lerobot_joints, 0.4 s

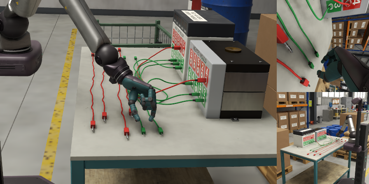R joints 50 48 10 94 10 -16 -73, 527 -455 50, 1 -68 -73, 100 1 0, 14, tips 15 27 124, 15 68 126, 6 43 74, -10 41 66, -21 39 60. Torso joints 680. Base. Camera 357 -1601 574, 12 93 -36, 99 -11 5
{"j1.pos": 50.2, "j2.pos": 47.6, "j3.pos": 9.9, "j4.pos": 93.6, "j5.pos": 9.9, "j6.pos": -15.5, "j7.pos": -73.5, "grip.pos": 14, "thumb_x.pos": 14.9, "thumb_y.pos": 26.5, "thumb_z.pos": 124.1, "index_x.pos": 15.1, "index_y.pos": 67.6, "index_z.pos": 125.7, "middle_x.pos": 6.4, "middle_y.pos": 43.0, "middle_z.pos": 73.7, "ring_x.pos": -9.8, "ring_y.pos": 40.6, "ring_z.pos": 65.7, "little_x.pos": -21.5, "little_y.pos": 38.8, "little_z.pos": 59.6, "t1.pos": 679.8, "forward.pos": 0.0, "left.pos": 0.0, "turn_left.pos": 0.0}

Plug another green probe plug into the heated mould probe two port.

{"j1.pos": 49.3, "j2.pos": 47.8, "j3.pos": 9.0, "j4.pos": 93.4, "j5.pos": 10.9, "j6.pos": -15.8, "j7.pos": -73.4, "grip.pos": 14, "thumb_x.pos": 14.8, "thumb_y.pos": 26.7, "thumb_z.pos": 124.1, "index_x.pos": 15.1, "index_y.pos": 67.4, "index_z.pos": 125.5, "middle_x.pos": 6.3, "middle_y.pos": 43.1, "middle_z.pos": 73.9, "ring_x.pos": -9.8, "ring_y.pos": 40.7, "ring_z.pos": 65.7, "little_x.pos": -21.0, "little_y.pos": 39.3, "little_z.pos": 59.3, "t1.pos": 679.8, "forward.pos": 0.1, "left.pos": -0.1, "turn_left.pos": 0.0}
